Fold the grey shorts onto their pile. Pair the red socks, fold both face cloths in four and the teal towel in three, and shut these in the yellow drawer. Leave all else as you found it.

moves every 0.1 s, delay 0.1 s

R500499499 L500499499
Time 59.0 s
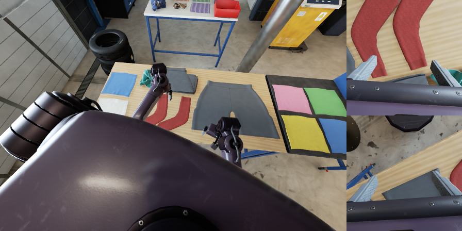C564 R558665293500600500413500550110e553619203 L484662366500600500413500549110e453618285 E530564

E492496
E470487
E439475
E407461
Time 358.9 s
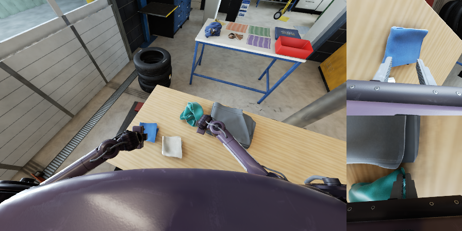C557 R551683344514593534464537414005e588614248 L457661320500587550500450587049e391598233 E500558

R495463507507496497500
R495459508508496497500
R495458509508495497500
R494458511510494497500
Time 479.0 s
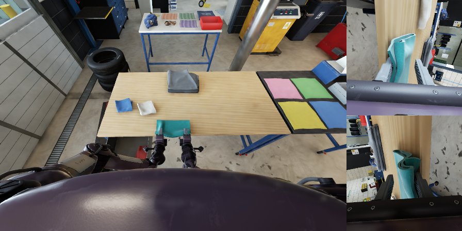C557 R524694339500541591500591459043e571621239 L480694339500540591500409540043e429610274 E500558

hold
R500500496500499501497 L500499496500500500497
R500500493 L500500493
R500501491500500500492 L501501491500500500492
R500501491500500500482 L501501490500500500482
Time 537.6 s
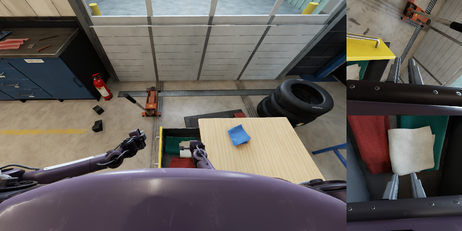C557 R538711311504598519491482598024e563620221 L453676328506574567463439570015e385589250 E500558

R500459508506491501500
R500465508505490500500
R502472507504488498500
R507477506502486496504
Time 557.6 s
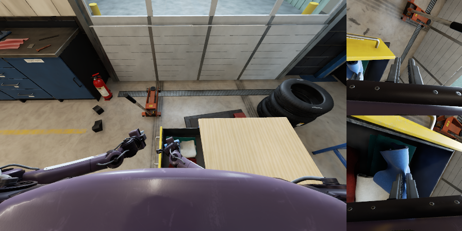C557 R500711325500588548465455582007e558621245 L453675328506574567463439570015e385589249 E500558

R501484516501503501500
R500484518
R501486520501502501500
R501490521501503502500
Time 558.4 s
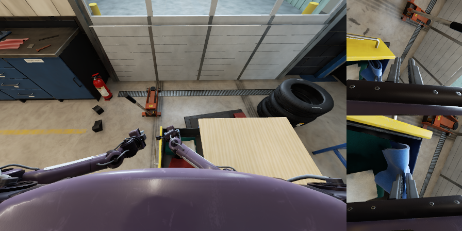C557 R500704344500587549471453584007e553619254 L453675328506574567463439570015e386589249 E500558

R501513511
R501519503
R502520499500500500500
R501517495500499499500
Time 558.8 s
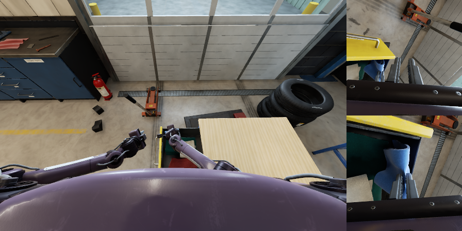C557 R501712347500587550472452583007e548618259 L454676327506574567463439570015e385589249 E500558

R500512487500496498500
R500509478500494497500
R501509475499496497500
R500509477499498499500
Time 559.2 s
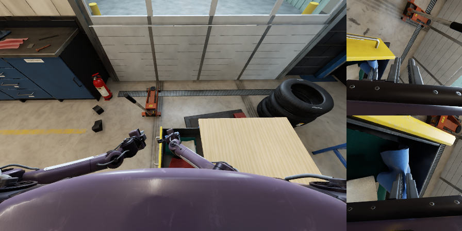C557 R500718339500587549465454582007e548619256 L454676327506574567463439570015e385589249 E500558

R500511479499499500500
R501512481498500500500
R500511484498501500500e499500499
R500507489e499500501
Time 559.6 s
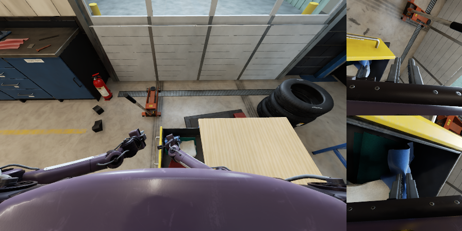C557 R500723331500588547465456583007e548619253 L454675328506574567463439570015e386589249 E500558

R502503494e499499500
R501501497499500501500
hold
hold
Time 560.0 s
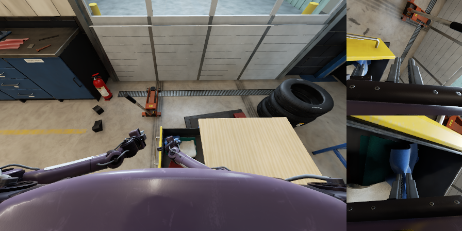C557 R500724330500589546465457583007e548619253 L454676328506574567463439570015e386589249 E500558

R501498496500501500500
R501498491499503501500
R501498485498504502500
R501498483498506503500
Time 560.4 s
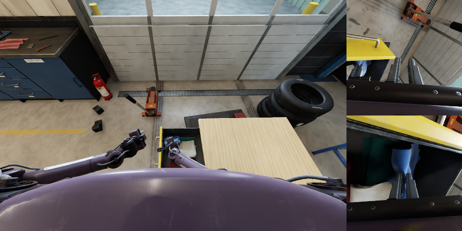C557 R500723326500589545469457585007e549620250 L454676327506574567463439570015e386589249 E500558

R501500482498507503500
R501501482498507504500
R501503482497508504500
R501505483497508504500
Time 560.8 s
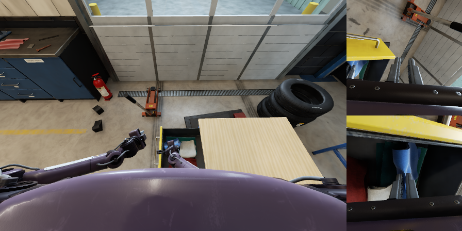C557 R500724319500591542481459589007e550621244 L453676328506574567463439570015e386589249 E500558

R500505486497507503500
R501504489498505502500
R501501494499503501500
hold
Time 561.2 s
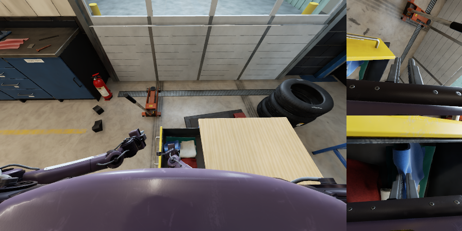C557 R500726314500592539489461591007e549621241 L454676328506574567463439570015e386590249 E500558

hold
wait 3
Re505500506
Re509501509
R502500500e508501509
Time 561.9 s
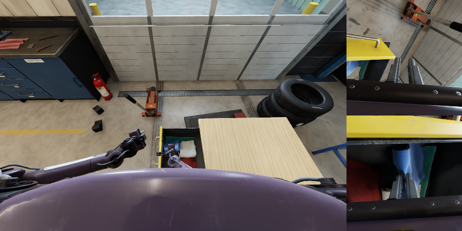C557 R500726314500592539488461592007e551621243 L454676328506574567463439570015e386590249 E500558

R501502498500501501500e503500505
R501504494499502501500
R501506492498503502500
R501508491497504502500
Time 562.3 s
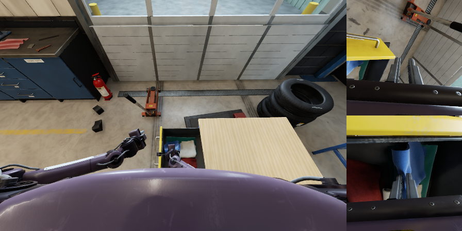C557 R500728312500593538491463592007e551621243 L453676328506574567463439570015e385589249 E500558

R501510491497504502500
R501511492497504502500
R501511493497503501500
R500510494497502501500
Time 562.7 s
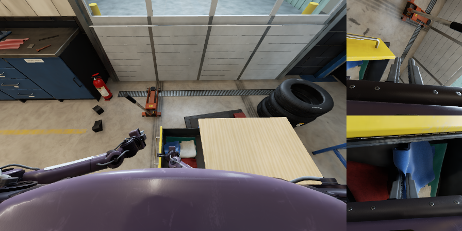C557 R501733310500594534497466594007e548620244 L453676328506574567463439570015e386590249 E500558

R500508495498502501500
R501506496499502501500
hold
hold
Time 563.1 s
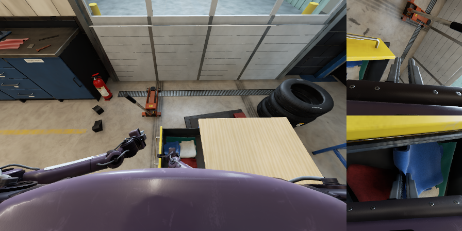C557 R501736308500595531500468595007e545620245 L454676328506574567463439570015e386590249 E500558

R501500499
R501500499
hold
R500499499500500500513
hold
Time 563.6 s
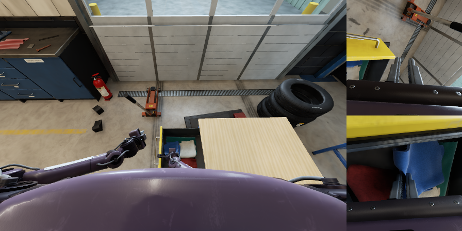C557 R501736308500595531499469595007e545620246 L454676328506574567463439570015e386590249 E500558

hold
hold
hold
hold
R501500497498500500500
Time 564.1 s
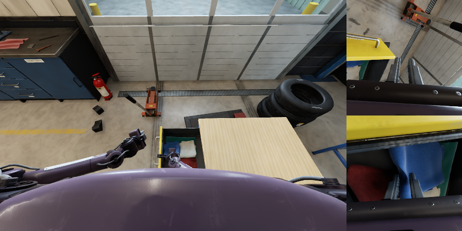C557 R500736308500595531499469595020e545620246 L454676328506574567463439570015e386590249 E500558

R501500494497500500500
R501500491495500500500
R502500488493500500500
R501500486493500500500
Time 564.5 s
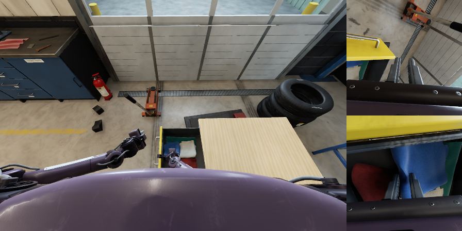C557 R501737305500597525500475597020e546620245 L454676328506574567463439570015e386590249 E500558

R501499486493500500500
R500498488492500500500
R501497490493500500500
R501494493
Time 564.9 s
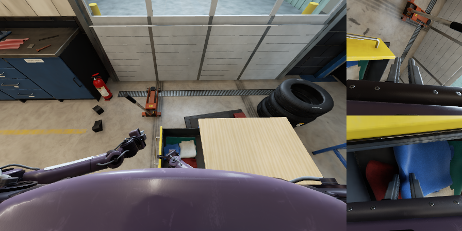C557 R500736299500599513499487599020e546620243 L454676328506574567463439570015e386590249 E500558

R502493496e508502495
R501490498501500500503e509502496
R501488499
R501489499501500500500
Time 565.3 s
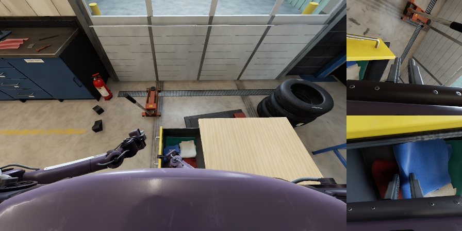C557 R501733298500599513499487599020e550621240 L453676328506574567463439570015e386589249 E500558

R501492499
R501495499
hold
hold
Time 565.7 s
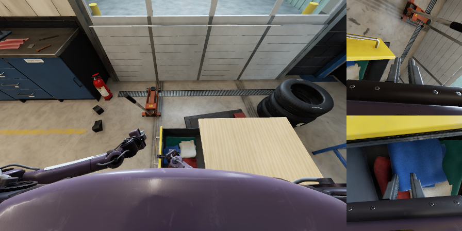C557 R501730298500599514499486599023e551621238 L454676328506574567463439570015e386590249 E500558

hold
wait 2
R500491502502500500500
R501481504504500500505
R503472507506500500500
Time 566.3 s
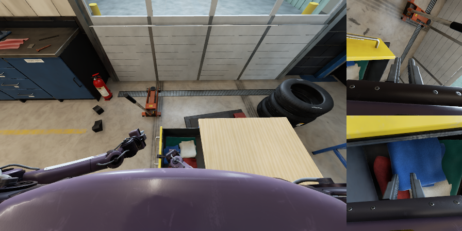C557 R501727299500599516499484599023e554621236 L454676328506574567463439570015e386590249 E500558

R503465510507500500509
R503462512507500500500
R504463514506499500503e520500501
R505464516505498499500
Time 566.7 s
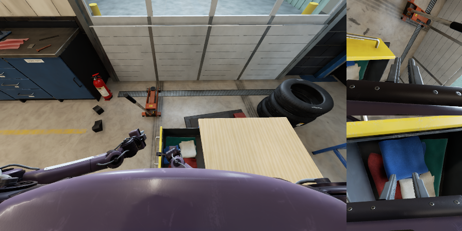C557 R502712304500597525499475597035e562622234 L453676328506574567463439570015e385590250 E500558

R506464518505497499503
R507465519504497499500
R509467519504497499500
R507473516503498499500
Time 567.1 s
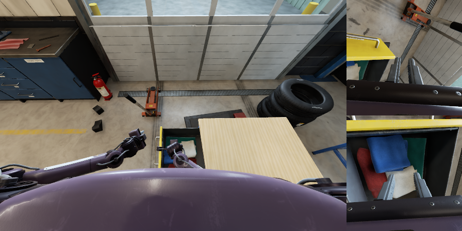C557 R505694313500595533494468594038e569621237 L453676328506574567463439570015e385589249 E500558

R505482512502499499500
R503491506501499500500
R502497501501499500503
R501499499
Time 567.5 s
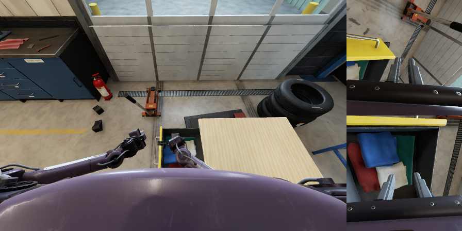C557 R506689316500594534492466594038e571621238 L453676328506574567463439570015e385589249 E500558

hold
hold
hold
hold
R508493501501499500503 L501501497501503498497
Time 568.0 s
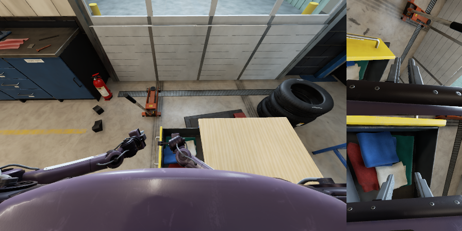C557 R506689316500594535492466594041e571621238 L453676328506574567463439570015e385589249 E500558

R516485504502498499510e515497500 L501503496502506497500
R524478506503496498500e523495499 L501505494502509495500
R530472509504495498508e525493495 L502506492502511493500
R534471509504495498500e524493490 L502507491503512492500
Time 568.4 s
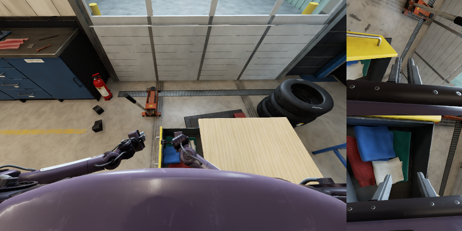C557 R516680319500592539486462591059e580618237 L454678325520571567468440573012e383586248 E500558

R535473509504495498507e521493487 L503508491503513492497
R535475509504494498500e517493483 L503508492503513492500
R535476509505494497506e511493480 L503507492503513492500
R536478509505494497500e505494478 L504508492502513492500
